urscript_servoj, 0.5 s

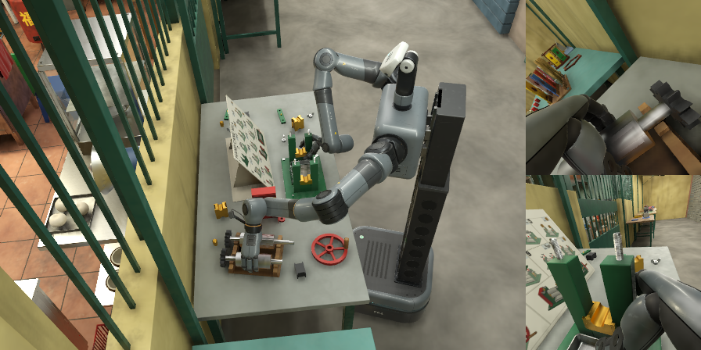R joints 109 23 -120 122 -126 91 34, 434 -72 81, 65 25 -72, 36 -93 1, 53, tips 17 12 123, 27 83 125, 6 82 125, -13 42 61. L joints 68 85 -100 103 62 -80 141, 510 511 43, 1 -1 -100, 15 -99 1, 52, tips 17 -9 123, 26 -77 125, 6 -77 125, -15 -78 121. Torso joints 639. Base. Camera 53 1380 1547, 26 -63 -73, -95 -29 -9
servoj([1.8995, 0.4019, -2.0887, 2.1325, -2.2073, 1.5800, 0.5982]) # right
rq_move(114) # right
set_thumb([0.017, 0.012, 0.123]) # right
set_index([0.027, 0.083, 0.125]) # right
set_middle([0.006, 0.082, 0.125]) # right
set_ring([-0.013, 0.042, 0.061]) # right
servoj([1.1939, 1.4852, -1.7418, 1.7916, 1.0886, -1.3877, 2.4613]) # left
rq_move(118) # left
set_thumb([0.017, -0.009, 0.123]) # left
set_index([0.026, -0.077, 0.125]) # left
set_middle([0.006, -0.077, 0.125]) # left
set_ring([-0.015, -0.078, 0.121]) # left
set_torso([0.639])
set_base([0.000, 0.000, 0.0000])

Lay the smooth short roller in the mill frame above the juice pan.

servoj([1.9053, 0.4063, -2.0847, 2.1581, -2.2015, 1.5940, 0.6123]) # right
rq_move(121) # right
set_thumb([0.017, 0.013, 0.123]) # right
set_index([0.027, 0.080, 0.124]) # right
set_middle([0.006, 0.080, 0.125]) # right
set_ring([-0.013, 0.041, 0.066]) # right
servoj([1.1992, 1.4959, -1.7371, 1.8035, 1.0910, -1.3953, 2.4581]) # left
rq_move(172) # left
set_thumb([0.022, -0.063, 0.105]) # left
set_index([0.024, -0.048, 0.116]) # left
set_middle([0.006, -0.061, 0.120]) # left
set_ring([-0.014, -0.069, 0.120]) # left
set_base([0.000, 0.000, -0.0001])
